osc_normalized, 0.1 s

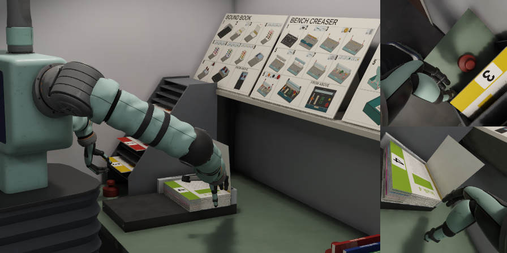R 585 -67 920, 29 19 -94, 78 52 34, 70, tips 13 -2 105, 18 81 105, 3 81 105. L 416 337 953, 84 -14 -52, 50 -15 85, 11, tips 12 -28 104, 18 -51 105, 4 -51 105. Base. Camera -561 -1433 1507, 59 78 -20, 80 -60 0

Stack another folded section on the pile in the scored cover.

[0.000, 0.000, 0.000, 0.000, 0.000, 0.000, -0.73, 0.000, 0.000, 0.000, 0.000, 0.000, 0.000, 0.000, 0.000, 0.000, 0.024, 0.095, -0.026, -0.029, 0.018, -0.004, 0.73, 0.000, 0.000, 0.000, 0.000, 0.000, 0.000, 0.000, 0.000, 0.000, 0.000, 0.000, 0.000]
